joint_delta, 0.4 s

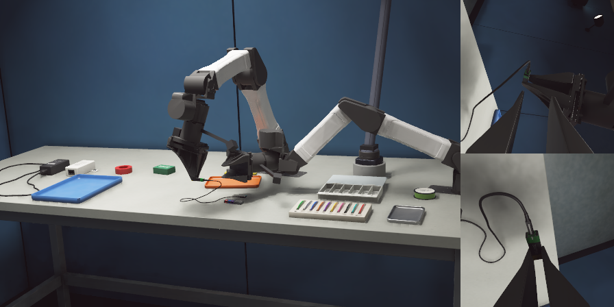R joints -1 27 76 62 102 77, 507 -302 98, 25 -22 -94, 96 20 20, 11. L joints 68 65 69 -48 131 -92, 439 -247 101, 90 -44 5, -4 3 100, 30. Camera 1815 688 527, -81 -54 -22, -54 84 -5

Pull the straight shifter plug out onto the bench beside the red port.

R500496505500500505495 L486522450529487504500
